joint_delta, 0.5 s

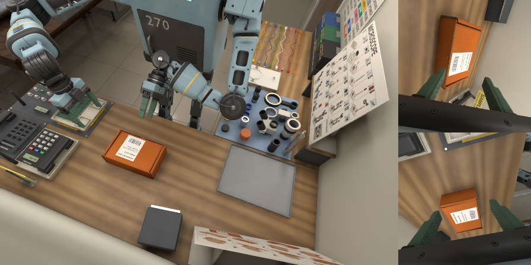R joints 81 46 -79 102 89 -74 -38, 454 -167 975, 0 34 -94, -100 -1 0, 90. L joints 50 15 -83 126 -10 -109 -9, 365 13 956, 79 -1 -62, 62 2 79, 70. Torso joints 509. Base. Camera 761 335 1612, -52 -14 -85, -35 93 7

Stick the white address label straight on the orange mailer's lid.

R500502501499502498497500 B500500500
